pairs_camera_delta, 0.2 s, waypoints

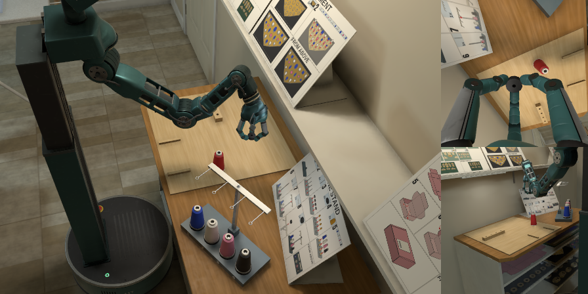R 114 -43 1640, -3 70 71, -80 -45 41, 23, tips 0 -21 152, 17 10 151, -17 10 151. Base. Camera 1440, 4 -67 -74

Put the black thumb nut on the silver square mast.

position x=+1 y=-15 z=-17 grip=-15 thumb thumb_x=+0 thumb_y=+9 thumb_z=-3 index index_x=-9 index_y=-7 index_z=-4 middle middle_x=+10 middle_y=-8 middle_z=-5 | base forward=+0 left=+0 turn_left=+0.0
